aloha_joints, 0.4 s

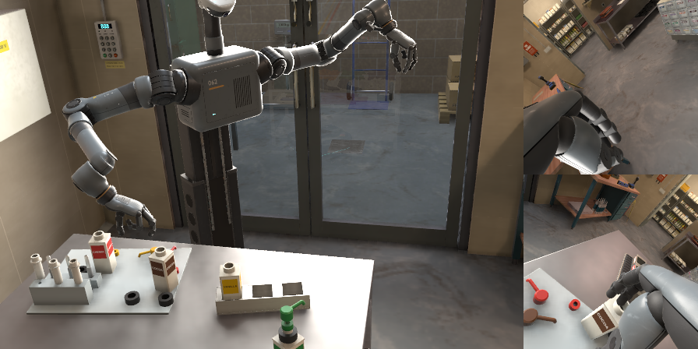R joints -52 64 36 117 108 -65 -67, 298 -481 1064, 0 0 -100, 60 80 0, 75, tips 17 1 124, 28 92 125, 6 92 125, -13 40 66. L joints -25 81 54 118 74 -91 37, 427 538 1379, 0 0 -100, -90 -44 0, 5, tips 17 -36 124, 24 -57 125, 6 -57 125, -13 -40 67. Torso joints 856. Base. Camera 1709 -929 1906, -75 49 -43, 57 82 -7
[-0.442, 1.408, 0.944, 2.065, 1.291, -1.586, 0.640, 0.05, 0.017, -0.036, 0.124, 0.024, -0.057, 0.125, 0.006, -0.057, 0.125, -0.013, -0.040, 0.067, -0.902, 1.114, 0.622, 2.042, 1.877, -1.135, -1.168, 0.78, 0.017, 0.001, 0.124, 0.028, 0.092, 0.125, 0.006, 0.092, 0.125, -0.013, 0.040, 0.066, 0.856, 0.000, 0.000, 0.000]

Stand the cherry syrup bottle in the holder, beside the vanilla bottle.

[-0.442, 1.408, 0.942, 2.064, 1.290, -1.584, 0.641, 0.05, 0.017, -0.036, 0.124, 0.024, -0.057, 0.125, 0.006, -0.058, 0.125, -0.013, -0.041, 0.067, -0.898, 0.789, 0.792, 1.998, 1.772, -1.444, -1.332, 0.78, 0.017, 0.000, 0.124, 0.027, 0.092, 0.125, 0.006, 0.093, 0.125, -0.013, 0.040, 0.067, 0.856, 0.000, 0.000, 0.000]
